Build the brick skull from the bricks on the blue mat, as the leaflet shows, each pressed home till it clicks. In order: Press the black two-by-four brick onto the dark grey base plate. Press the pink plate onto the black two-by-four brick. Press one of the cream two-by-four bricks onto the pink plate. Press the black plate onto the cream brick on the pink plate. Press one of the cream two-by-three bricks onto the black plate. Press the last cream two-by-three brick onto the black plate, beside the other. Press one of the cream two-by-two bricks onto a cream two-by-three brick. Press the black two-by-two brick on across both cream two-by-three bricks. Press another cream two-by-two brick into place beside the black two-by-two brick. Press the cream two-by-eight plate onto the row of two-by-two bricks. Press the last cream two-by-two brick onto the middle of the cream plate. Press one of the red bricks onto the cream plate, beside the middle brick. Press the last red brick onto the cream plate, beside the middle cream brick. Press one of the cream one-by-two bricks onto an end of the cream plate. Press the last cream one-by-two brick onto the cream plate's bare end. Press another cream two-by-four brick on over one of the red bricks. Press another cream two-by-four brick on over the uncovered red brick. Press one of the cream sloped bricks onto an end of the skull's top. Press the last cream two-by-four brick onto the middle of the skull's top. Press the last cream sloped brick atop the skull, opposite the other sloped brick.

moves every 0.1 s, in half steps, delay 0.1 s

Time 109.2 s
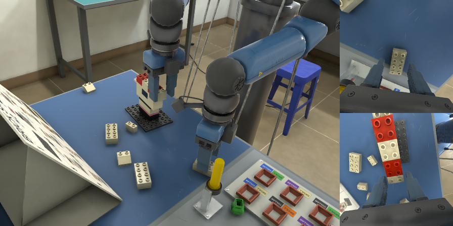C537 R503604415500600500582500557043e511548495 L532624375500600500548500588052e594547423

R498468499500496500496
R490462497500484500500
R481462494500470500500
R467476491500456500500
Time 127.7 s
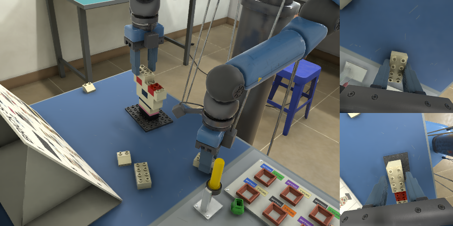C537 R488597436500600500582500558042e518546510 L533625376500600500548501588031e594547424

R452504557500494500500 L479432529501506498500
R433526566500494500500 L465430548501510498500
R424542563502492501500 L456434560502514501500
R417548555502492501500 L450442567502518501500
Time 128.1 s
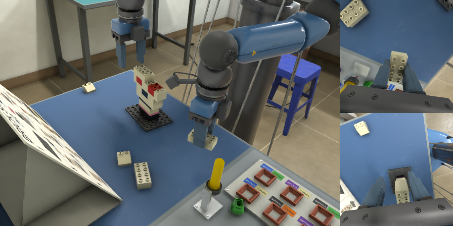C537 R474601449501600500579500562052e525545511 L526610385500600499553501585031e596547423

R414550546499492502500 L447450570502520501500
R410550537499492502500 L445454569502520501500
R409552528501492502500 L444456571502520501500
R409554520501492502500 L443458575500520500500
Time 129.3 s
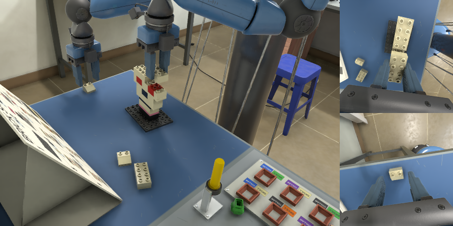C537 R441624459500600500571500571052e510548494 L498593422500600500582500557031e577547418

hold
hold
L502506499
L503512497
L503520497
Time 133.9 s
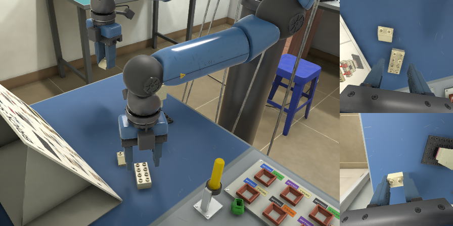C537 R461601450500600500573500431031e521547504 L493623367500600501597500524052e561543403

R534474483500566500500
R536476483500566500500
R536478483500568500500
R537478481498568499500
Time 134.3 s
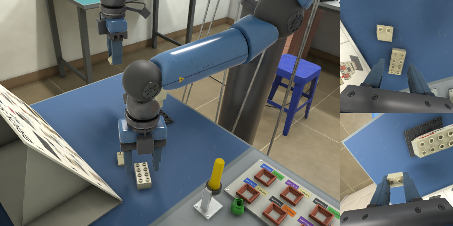C537 R469596446499600500531500405031e521546507 L493624367500600500597500523052e560543403

R538480482499566498500
R540482482501566498500
R539484480500566500500
R541490481500566500500
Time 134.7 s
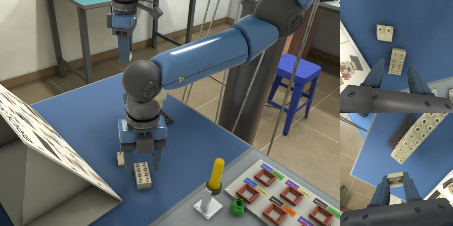C537 R477592442500600500481500402031e520546509 L493624367500600500597500523052e560543403

R540494482498566499500
R534502485498566499500
R527508487501566498500
R517512492501556498500
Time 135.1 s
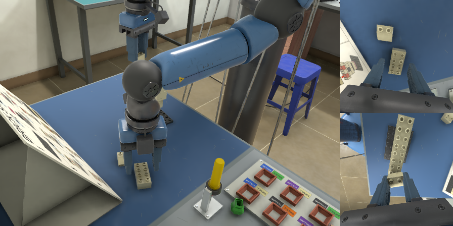C537 R485591439500600500436500423031e518546510 L493624367500600500597500523052e560543403

R507510496498542499500
R502506499498524499500
R500502500500508500500
hold
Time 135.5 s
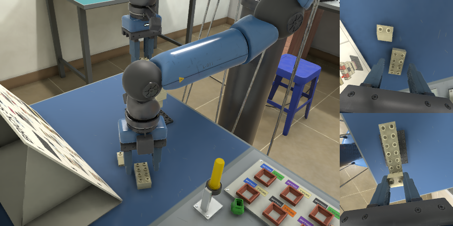C537 R487593438500600500418500442031e518546511 L493624367500600500597500523052e560543403

hold
R499508502
R498516501
R498514501
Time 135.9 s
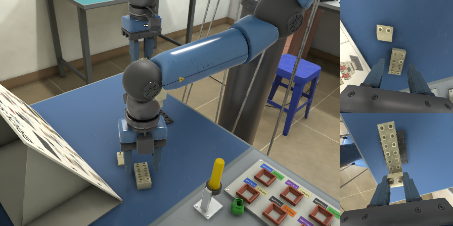C537 R487594438500600500418500442031e518546511 L493624367500600500597500523052e560543403

R500508500
R500510500
R500514500
R500520500
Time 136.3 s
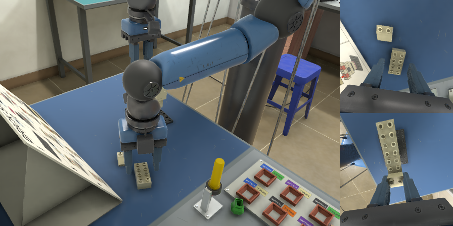C537 R486595438500600499418500442031e518546511 L493624367500600500597500523052e560543403

R500522500
R500524500
hold
hold
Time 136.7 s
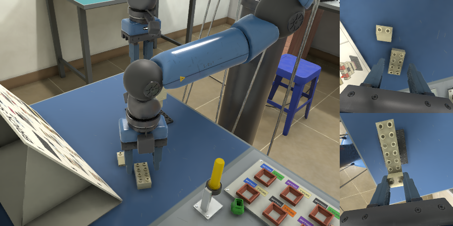C537 R486595438500600499418499443031e518546511 L494624367500600500597500523052e560543403

R500514500
R502508501
R502506501
R504506499
R502506501
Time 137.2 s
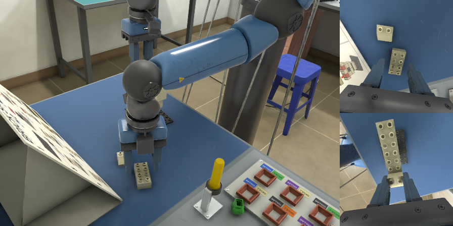C537 R486595438500600500418500443031e518546511 L493624367500600500597500523052e560543403

hold
R499506502
R498506499
hold
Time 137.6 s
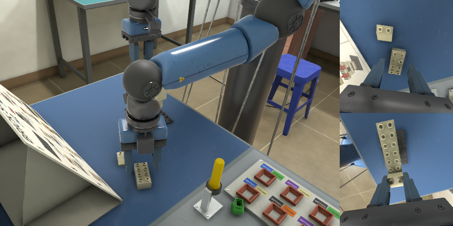C537 R487595438500600499418500442031e518546511 L494624367500600500597500523052e560543403

R501506498
hold
R502506501
hold
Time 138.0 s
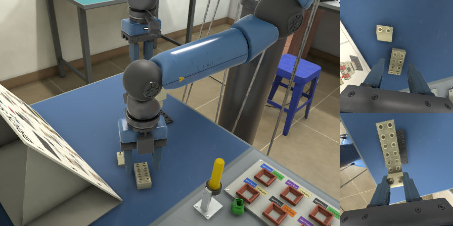C537 R487595438500600500418500442031e518546511 L493624367500600500597500523052e560543403

R500508500
R500512500
R500514500
R500518500
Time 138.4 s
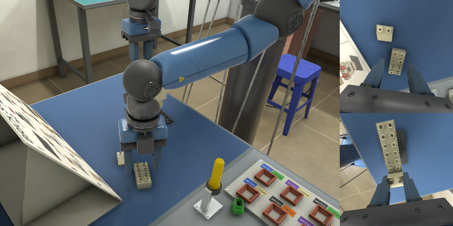C537 R487595438500600499418500442031e518546511 L494624367500600500597500523052e560543403

R500522500
R500524500
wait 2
R499514502
R499508502
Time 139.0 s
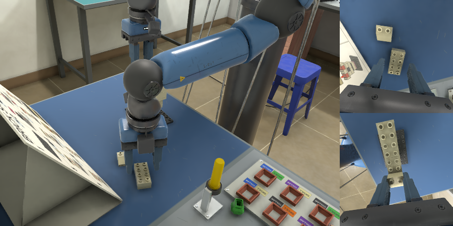C537 R487595438500600499418500442031e518546511 L494624367500600500597500523052e560543403

R502506501
R504506501
R503506503
R501506504
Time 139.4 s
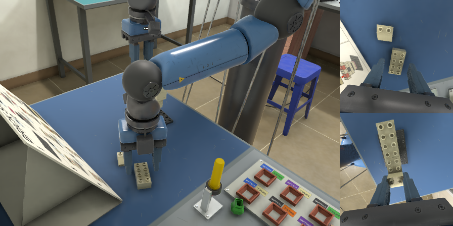C537 R487595438500600499418499442031e518546511 L493624367500600500597500523052e560543403

R497506503
R496506501
R497506497
R499506496
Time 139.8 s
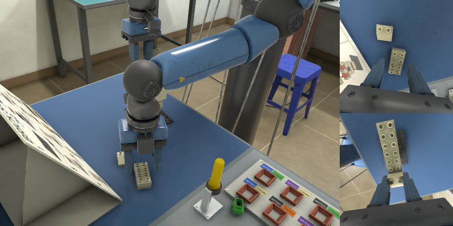C537 R486595438500600499418500442031e518546511 L494624367500600500597500523052e561543403

R502506499
R504506501
hold
R499506502
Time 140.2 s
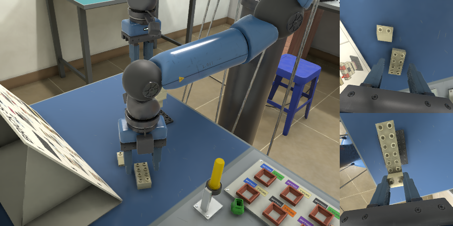C537 R487596438500600500418500442031e518546511 L493624367500600500597500523052e560543403

R499508502
R499512502
R499516502
R499516502
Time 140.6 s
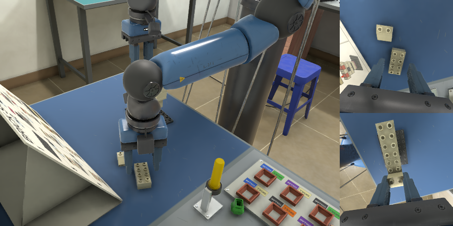C537 R487596438500600500418500442031e518546511 L494624367500600500597500523052e560543403

R499514502
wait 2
R499518502
R499520502
hold
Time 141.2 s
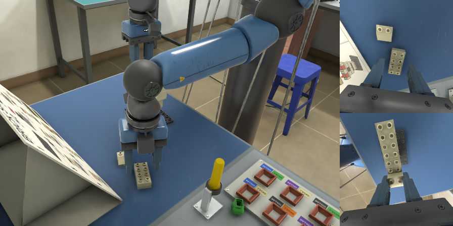C537 R487596438500600499418499442031e518546511 L494624367500600500597500523052e560543403

hold
R500512500500502500510 L499510498
R500504500500500500511 L501520498500500500490
R500502500 L501526498
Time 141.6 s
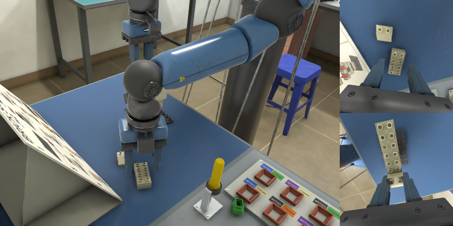C537 R487596438500600499418499443031e518546511 L494625367500600500597500523052e560543403

L500528500
L500522500
L500514500
hold
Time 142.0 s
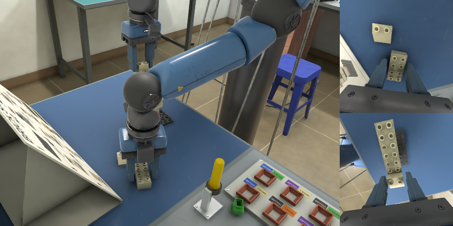C537 R487597438500600499418500442042e518546511 L493631367500600500597500523042e558542402

L502502501
L500502500500500500460
L500500500500500500460
L500500500500500500469
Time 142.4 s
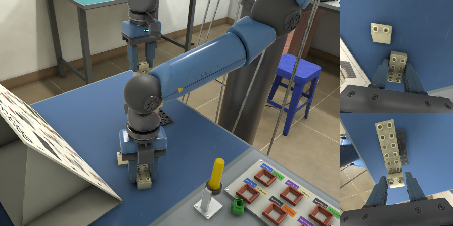C537 R487597438500600499418499442042e518546511 L494631367500600500597500523031e558542402

hold
R500496500 L500498500
R500486500 L500484500
R498476501 L501468502
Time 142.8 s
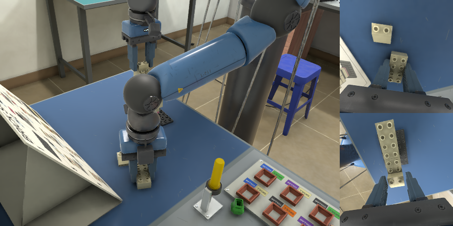C537 R487595438500600499418499442042e518546511 L494630367500600500597500523031e559542402

R487474511 L502450509500496500500
R473480521500500500538 L501436519500492500500
R455504535 L500428542500490500500
R441530546 L500426565500488500500
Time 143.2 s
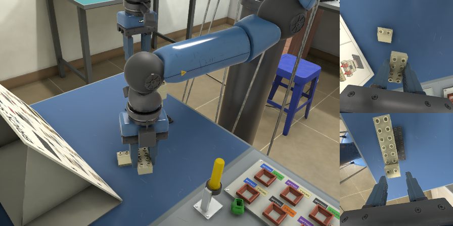C537 R481592442500600499418499442042e521546511 L494617371500600500596500527031e564544407

R436546550502502501500 L500430581500486500500
R436550548 L499436589502486499500
R437552546 L500444594502486499500
R439554545 L500448594501484498500
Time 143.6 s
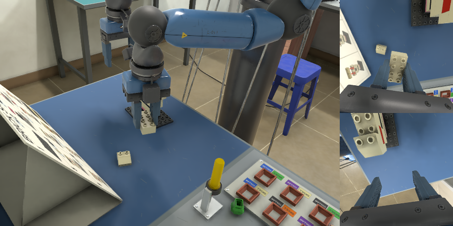C537 R467603452500600500418500443080e525546507 L494602390500600500593500537031e570546413

R442556544 L501450596500484500500
R444558542 L501450598502486501500
R452556536 L500454600502486499500
R463548527 L498458599501486498500
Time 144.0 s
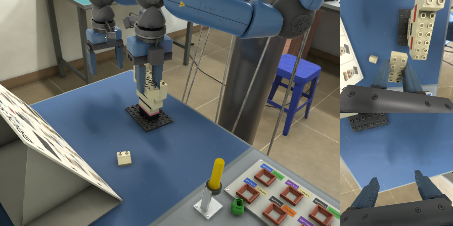C537 R454616462500600500418500443080e523547502 L494591414500600500587500549031e572546417

R479538515 L499468589500486500500
R490526505 L499482575502486501500
R498512501 L500498550502488501500
R500502500 L501508527502490501500
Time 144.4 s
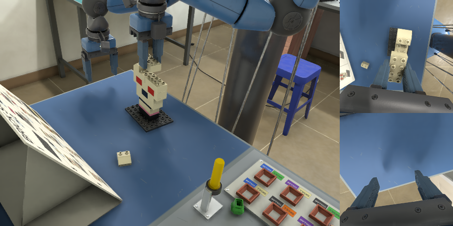C537 R452621463500600500418500443080e521547500 L493588427500600500582501557031e571546419

L501508513
hold
hold
hold
L501504498
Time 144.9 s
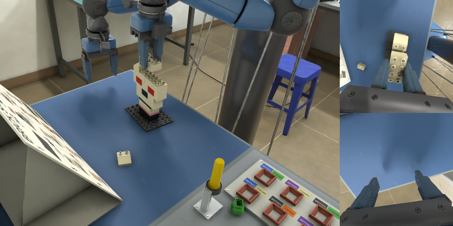C537 R452621463500600500418500443080e521547500 L493589428500600500582500558031e571546419

L502510499
L502520499
L500526500
L500524500
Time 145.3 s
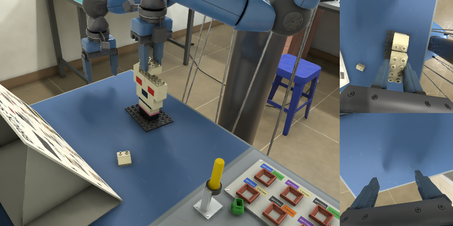C537 R452621463500600500418500443080e521547500 L494593428500600500582500558031e572546419

L499516502
L499510502
L499508502
L500510500
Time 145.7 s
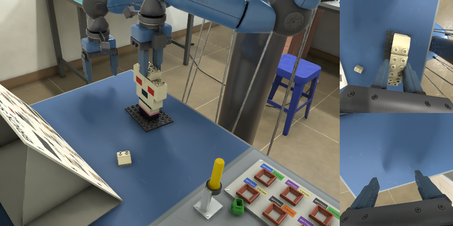C537 R452621463500600500418500443080e521547500 L493595428499600500582500558031e573546419

L500516500
L500524500
L500530500
L500526500501500498500
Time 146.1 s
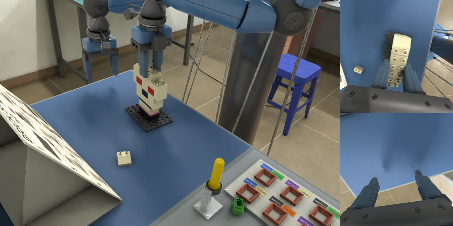C537 R452621463500600500418500443080e521547500 L493596428499600500582501558031e572546419

hold
hold
L500514500501500498510
L502504499501500498511
L502502501
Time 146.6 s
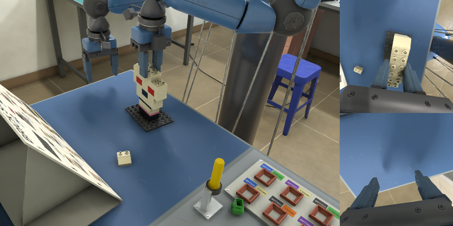C537 R452621463500600500418500443080e521547500 L493596428499600500582500558031e572547419

hold
hold
L502496499
L501484498
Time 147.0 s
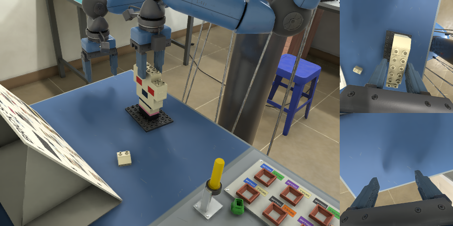C537 R452621463500600500418500443080e521547500 L494596428500600500582500558042e572547419

L499470498
L496456491500504500500
L494452477500506500510
L486470448500510500500
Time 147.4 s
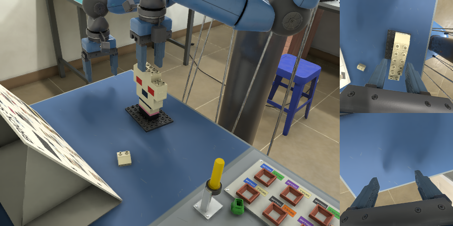C537 R452621463500600500418500443080e521547500 L493588426500600500583500556042e571546419

L479498421500512500500
R500500500 L478524410500512500500
L479542413498512499500
L480554417498512499500
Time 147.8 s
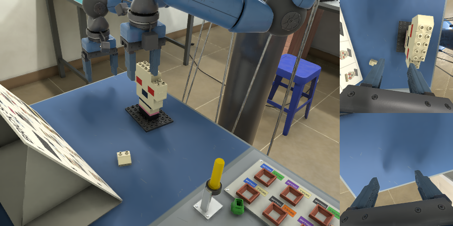C537 R452621463500600500418500443080e521547500 L489592408500600500588500548052e567545416

L478558423500512500500
L481564428499512502500
L483568430498512501500
L484572433498514499500
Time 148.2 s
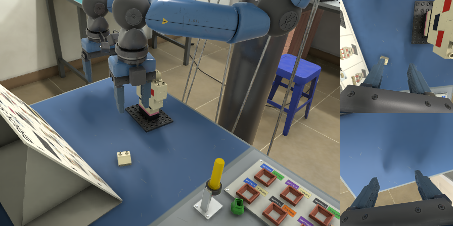C537 R452621463500600500418500443080e521547500 L484605391500600500592500540052e562544411

L482572439499514502500
L487568451499512502500
L492560464498512499500
L493542479498510499500
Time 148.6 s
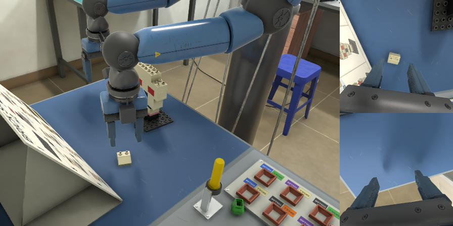C537 R452621463500600500418500443080e521547500 L481621380501600500596499530052e554541406

L496526491499508502500
L499514498
L500504500
hold
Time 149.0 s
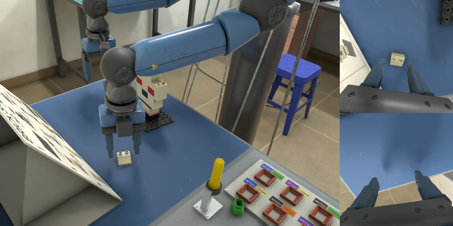C537 R452621463500600500418500443080e521547500 L481624379500600500596500527052e552540405

hold
L502510501
L502520501500500500490
L502528501
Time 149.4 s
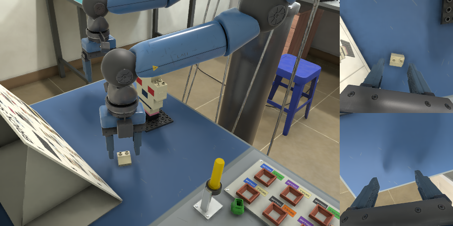C537 R452621463500600500418500443080e521547500 L481626379500600500596500527052e552540405

L500530500
L500524500
L500514500
L500508500
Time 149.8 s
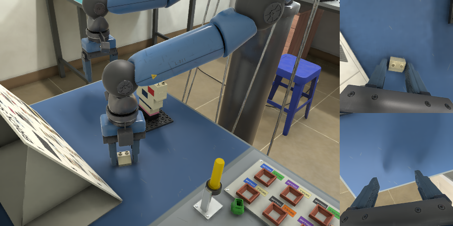C537 R452621463500600500418500443080e521547500 L481632379500600500596500527042e549539404

hold
hold
L502498501500500500460
L502500501500500500460
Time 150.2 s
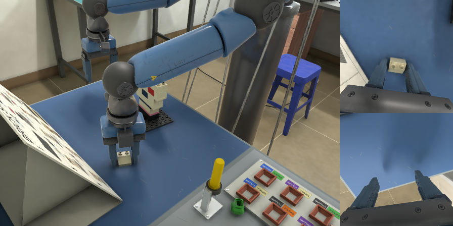C537 R452621463500600500418500443080e521547500 L481632379500600500596500527042e549538404

L500500500500500500460
L500500500500500500468
L500498500
L500484500
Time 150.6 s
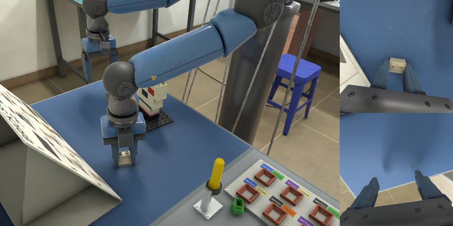C537 R452621463500600500418500443080e521547500 L481632379500600500596500527031e549538404

L499468502
L503452505
L505438510
L515426527500496500500
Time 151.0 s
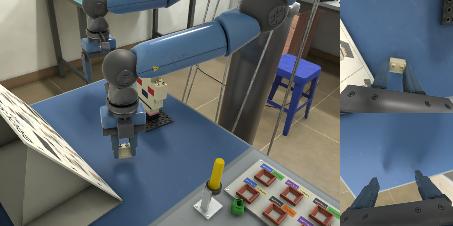C537 R452621463500600500418500443080e521547500 L482620381500600500596500528031e554541406

L524418546500490500500
L530420561501486498500
L533426568501484498500
L535434573501484498500
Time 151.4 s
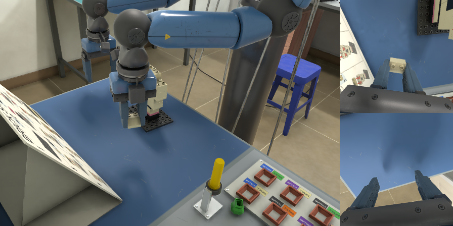C537 R452621463500600500418500443080e521547500 L488604392500600500593501536031e565545412

L537438575501484498500
L538440578501482498500
L538444578500482500500
L536458571500484500500
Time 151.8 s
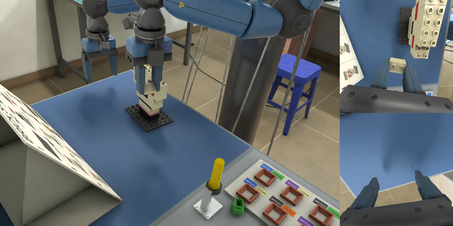C537 R452621463500600500418500443080e521547500 L497590410499600499587501549031e574547416

L530472561502484499500
L519492541502486499500
L510506522501488498500
L504508509
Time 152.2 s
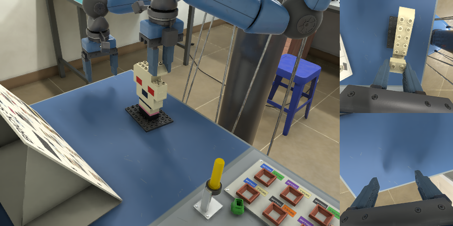C537 R452621463500600500418500443080e521547500 L501589418500600500582500557031e578547418

hold
hold
hold
L502504499
L502510499499500502500
